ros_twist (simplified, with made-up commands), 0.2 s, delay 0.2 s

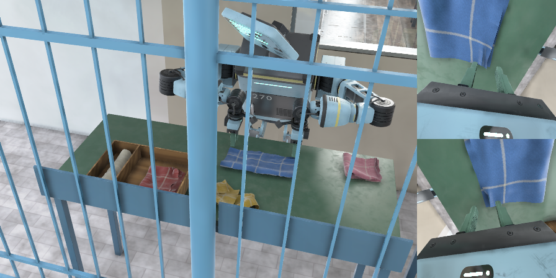R 403 -118 51, 0 -1 -100, 100 0 0, 40. L 402 149 49, 0 -1 -100, -100 -1 0, 40. Base. Camera 1953 208 1170, -79 -23 -58, -28 96 0

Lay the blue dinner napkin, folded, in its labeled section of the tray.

right_twist: {linear: {x: 0.000, y: 0.000, z: 0.000}, angular: {x: 0.00, y: 0.00, z: 0.00}}
right_gripper: {position: 0.040}
left_twist: {linear: {x: 0.001, y: 0.001, z: 0.003}, angular: {x: 0.00, y: 0.00, z: 0.00}}
left_gripper: {position: 0.040}
cmd_vel: {linear: {x: 0.000, y: 0.000}, angular: {z: 0.00}}
